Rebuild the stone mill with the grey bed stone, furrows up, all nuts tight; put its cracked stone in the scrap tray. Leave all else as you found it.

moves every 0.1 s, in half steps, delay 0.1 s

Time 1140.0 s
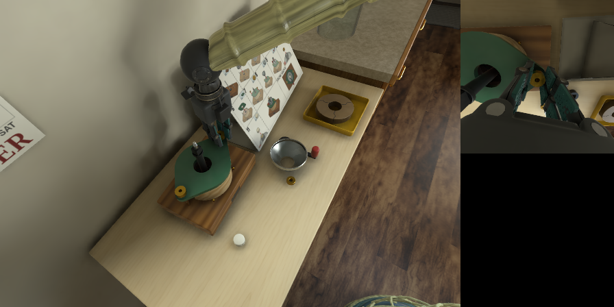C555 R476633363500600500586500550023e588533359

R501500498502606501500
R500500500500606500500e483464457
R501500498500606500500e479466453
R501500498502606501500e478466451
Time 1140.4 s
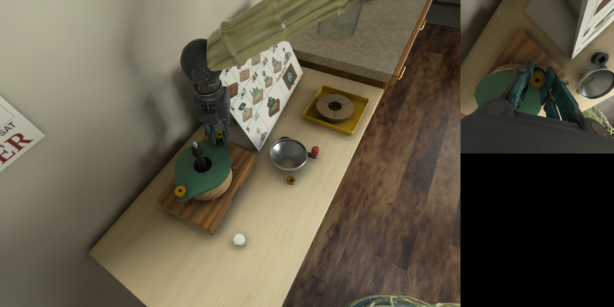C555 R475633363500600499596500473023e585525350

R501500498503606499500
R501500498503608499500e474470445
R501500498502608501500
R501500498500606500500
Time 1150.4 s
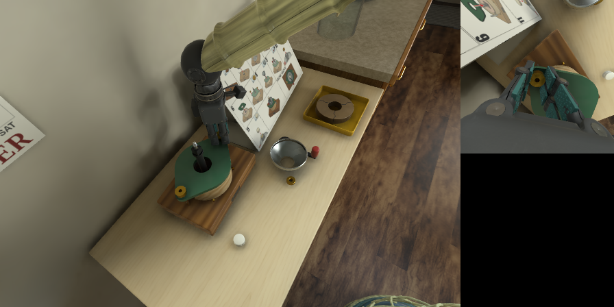C555 R475633363500600500503500400023e577517334

hold
R501498498500500500510
hold
hold
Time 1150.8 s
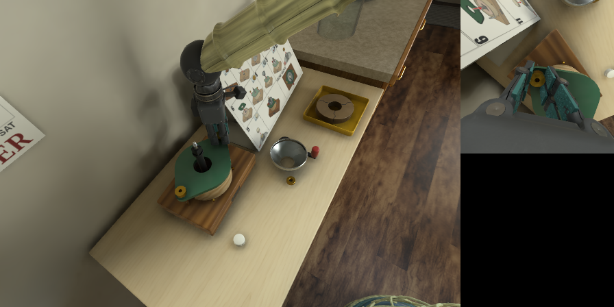C555 R475633362500600500502500400033e577517334

R500500500
R500500500500488500500
R500500500500450500500
R500500500500412500500e522522549
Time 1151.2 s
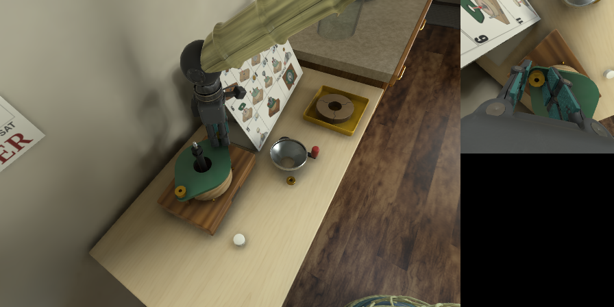C555 R475633362500600500511500401033e578518336

R500500500500398500500
R500500500498394499500e526532557
R499500497498394499500
R500500500500394500500e521534551
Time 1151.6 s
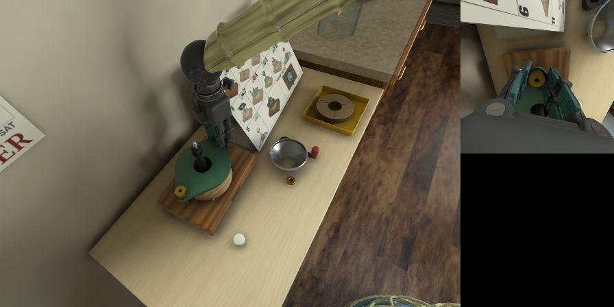C555 R475633362500600500578500437033e584524348

R500500500500394500500
R500500500500394500500e517536545
R498502499500394500500
R500500500498394499500e514538540
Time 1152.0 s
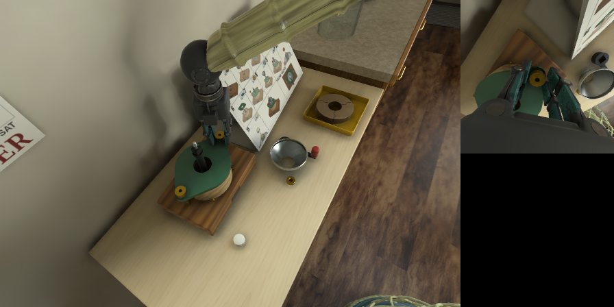C555 R475633363500600500599500512033e588532358

R501500498499394497500e513540538
R500500500500396500500
R500500500500394500500e512534529
R501500498500394500500
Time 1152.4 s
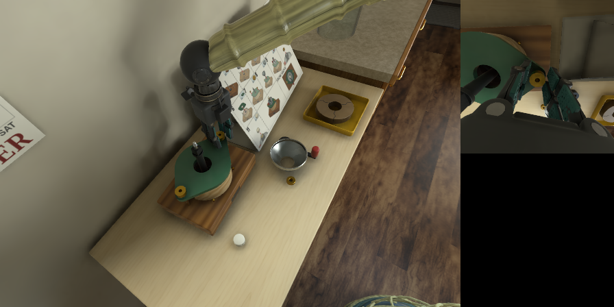C555 R476633363500600500560500580033e590540365

R500500500500394500500e508534526
R498500499500394500500
R498500499500394500500e505536523
R500500500501404498486
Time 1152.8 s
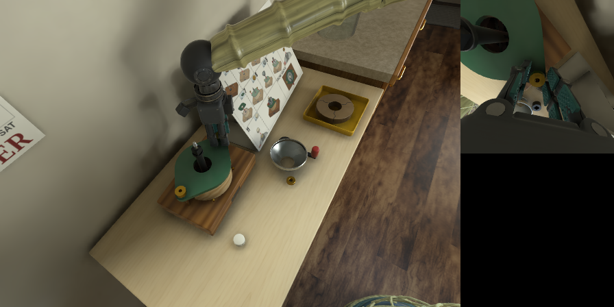C555 R475633363500600500483500599033e592547371

R500500500500444500500
R501500498500482500500
hold
R500500500500510500500
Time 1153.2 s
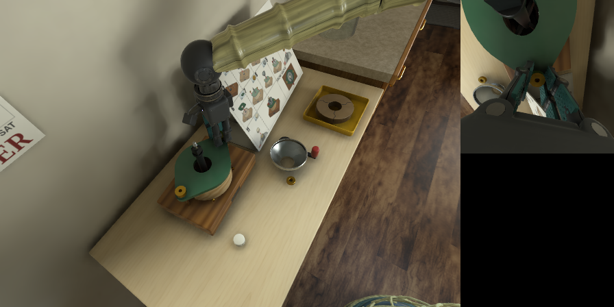C555 R476633363500600500450500587024e592549372

R500500500500550500495e497490495
R500500500500588500500
R500500500500604500500e494472481
R499500497500606500500
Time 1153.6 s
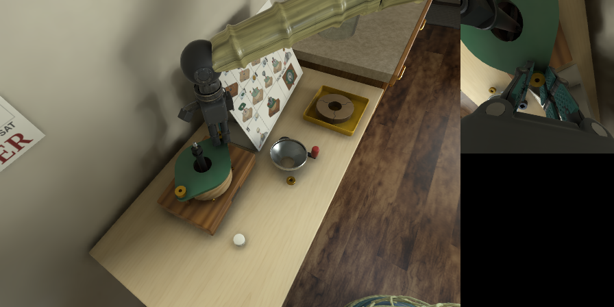C555 R476633363500600500493500600023e592545369

R501500498502606501500e492466474
R501500498502606501500
R501500498500606500500e488466471
R501500498500606500500e486468470
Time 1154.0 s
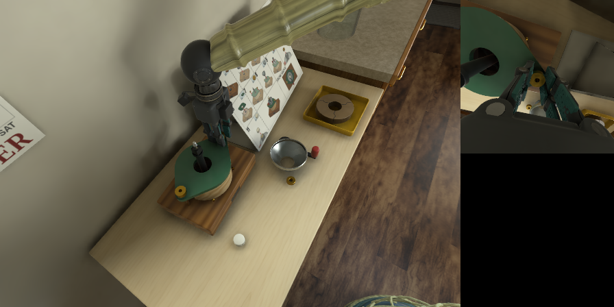C555 R476633363500600500567500574023e590537363

R501500498500606500500
R501500498500608500500e485464463
R501500498503606499500
R501500498503606499500e480466458
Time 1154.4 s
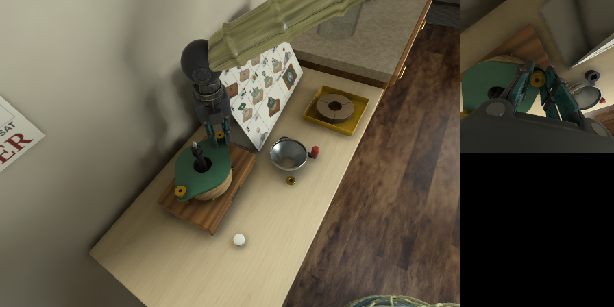C555 R475633363500600499600500502023e586529355

R501500498500606500500
R501500498500606500500e479468453
R501500498502606501500
R501500498503606499500e474470445
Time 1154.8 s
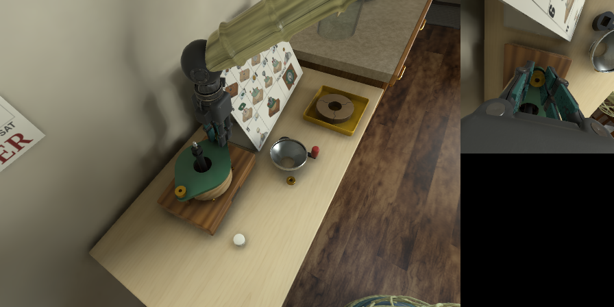C555 R475633363499600499571500429023e582522345

R501500498503606499500
R501500498502596501500e475476448
R501500498502558501500
hold
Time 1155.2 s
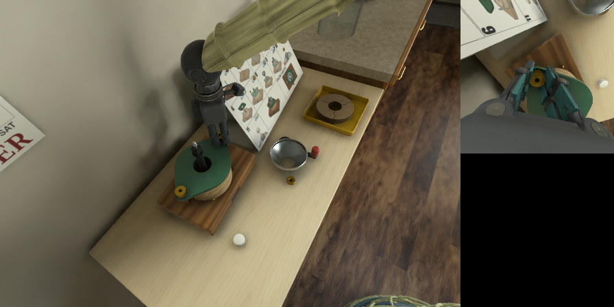C555 R475633363499600500506500400023e578518336

R501500498501502498500
hold
hold
R501500498500498500510
hold
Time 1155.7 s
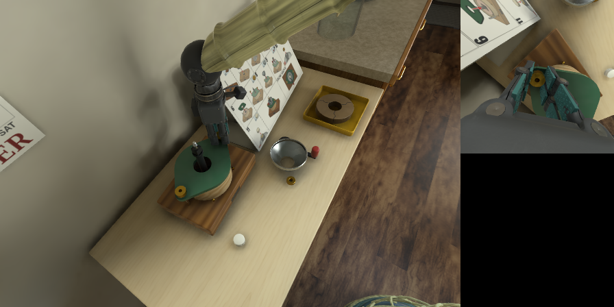C555 R475633363500600500502500400023e578518336

hold
R498500499501500498500
R498500499501490498500
R498500499500448500500
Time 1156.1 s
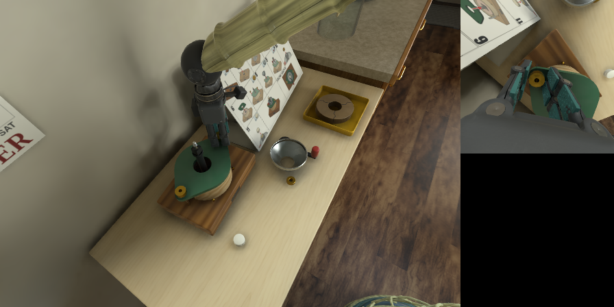C555 R475633363500600500504500400033e578518336

R500500500500406500500e526522550
R502500501500390500500
R502502501498388499500e527534559
R498500499498386499500
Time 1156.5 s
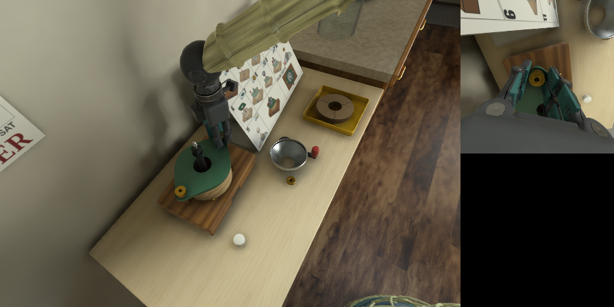C555 R475633363500600500566500425033e583524347

R500500500500386500500e523538554
R500500500500386500500
R500500500500388500500e519540546
R498500499500390500500
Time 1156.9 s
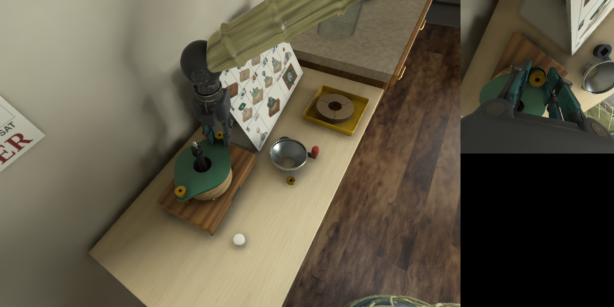C555 R476633363500600500600500502033e588532358

R501502498498392499500e513538538
R501500498499392497500
R500500500501392498500e510538533
R498500499500392500500
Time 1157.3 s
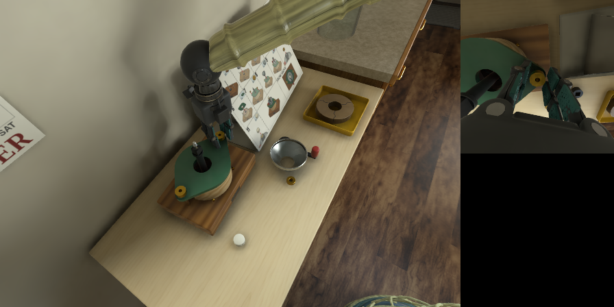C555 R475633363500600500566500575033e590540365

R500502500500392500500e510534526
R500502500500392500500
R501500498500394500500e507534523
R501500498501394498500
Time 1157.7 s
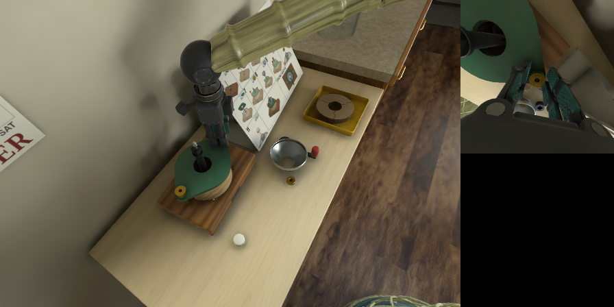C555 R475633363500600500490500600033e592547371

R500500500500396500500e505530518
R500500500498398499500
R500500500500396500500e503528516
R498500499500412500467
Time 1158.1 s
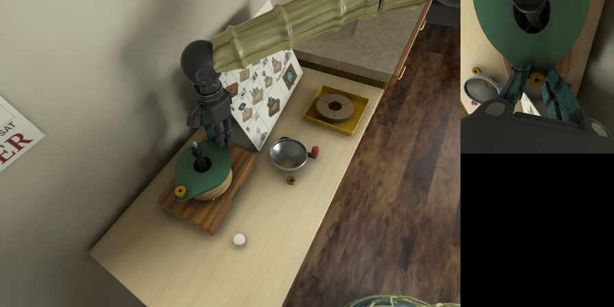C555 R476633363500600500422500563033e593553374

R501502498501454498500
hold
hold
R500500500500516500500e500500500
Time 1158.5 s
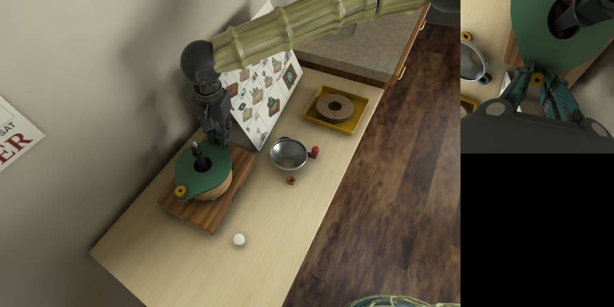C555 R476633363500600500407500537023e593554375

R500500500500558500500
R500500500500586500500e497480489
R498500499502572501500
R498500499502548501500
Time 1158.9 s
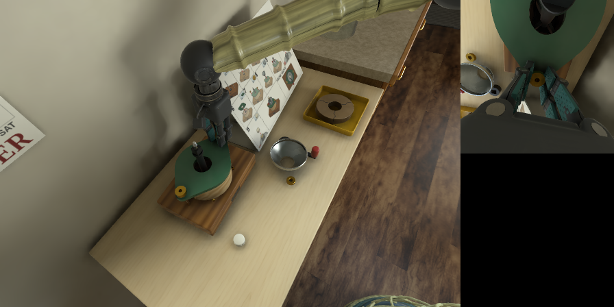C555 R476633363500600500431500573023e593551373

R498500499500538500500e497492495
R500500500500536500500
R500500500502534501500
R500500500502534501500
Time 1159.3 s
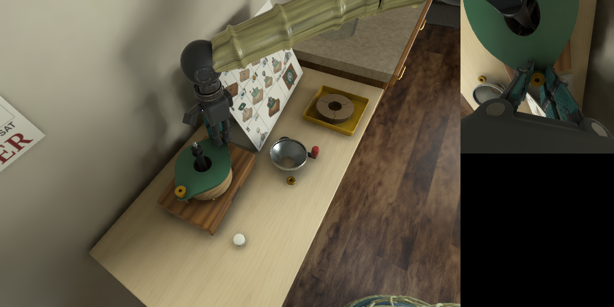C555 R476633363500600500455500589023e592549372

R498500499502548501500e496490492
R498500499502576501500
R498500499502598501500e494470481
R499500497502604501500
